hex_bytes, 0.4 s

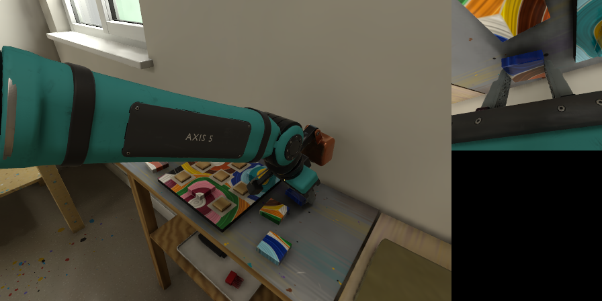R 183 418 447, 44 85 30, -57 0 82, 51. Camera 448, 0 55 83, 100 0 0

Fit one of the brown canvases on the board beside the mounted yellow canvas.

7BF9706D961880850F9DD
